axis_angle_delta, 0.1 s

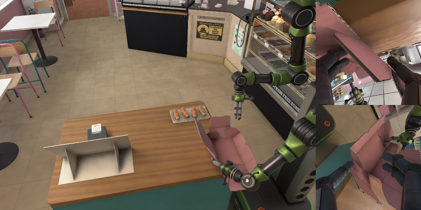R 330 -134 153, 22 68 -70, 46 56 69, 55, tips 0 -37 146, 12 35 146, -12 35 147. L 514 89 40, -3 -86 -52, 90 -25 35, 75, tips 0 46 146, 12 -46 146, -12 -45 147. Base. Camera 943 877 1123, -9 -78 -62, -99 15 -4

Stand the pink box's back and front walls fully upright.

right position: -1.6 2.8 -2.2; rotation: 0.29 0.08 -0.96 18.9; gripper: 5.5; thumb: 0.0 -0.1 0.0; index: 0.0 0.0 0.0; middle: 0.0 0.0 0.0
left position: -0.4 -0.2 -0.8; rotation: 0.23 -0.97 -0.05 1.8; gripper: 8.2; thumb: 0.0 0.1 0.0; index: 0.0 -1.2 0.0; middle: 0.0 0.0 0.0
base: 0.0 0.0 0.0
